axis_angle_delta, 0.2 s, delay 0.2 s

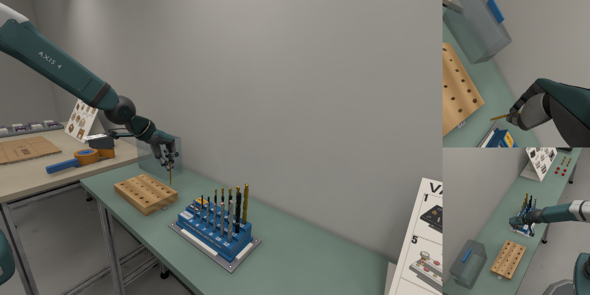R 526 -185 169, 5 -26 -96, 99 -8 7, 0, tips 15 38 124, 16 53 126, 6 43 66. Base. Camera 15 -613 460, 85 40 -33, 43 -90 2

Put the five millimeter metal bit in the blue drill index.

position: 0.3 -10.7 0.1; rotation: -0.05 0.02 -1.00 9.7; thumb: 0.1 0.6 -0.2; index: 0.1 -0.6 -0.2; middle: 0.0 0.0 0.0
base: 0.0 0.0 0.0
